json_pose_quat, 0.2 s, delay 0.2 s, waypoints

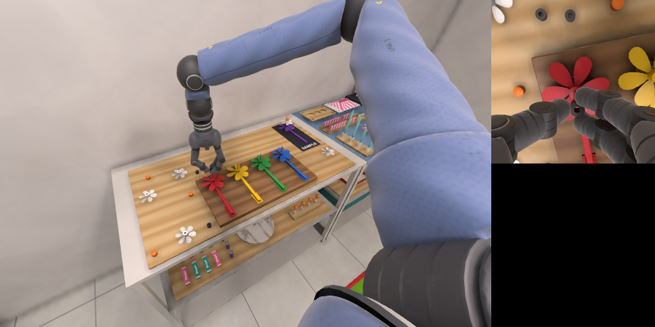R 710 -191 125, 0 0 -100, -21 -98 0, 3, tips 0 -14 177, 15 11 178, -15 12 178. Base. Head -28 41. Camera 131 -45 659, 66 -35 -66, -47 -89 0
{"arm": {"position": [0.710, -0.191, 0.125], "rotation": [0.000, 0.994, -0.106, -0.001], "gripper": 0.003, "thumb": [0.000, -0.014, 0.177], "index": [0.015, 0.011, 0.178], "middle": [-0.015, 0.012, 0.178]}, "base": [0.000, 0.000, 0.000], "head": [-0.484, 0.718]}

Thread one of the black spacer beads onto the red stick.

{"arm": {"position": [0.710, -0.190, 0.108], "rotation": [0.003, 0.994, -0.106, -0.003], "gripper": 0.000, "thumb": [0.000, -0.012, 0.176], "index": [0.015, 0.009, 0.178], "middle": [-0.015, 0.010, 0.178]}}
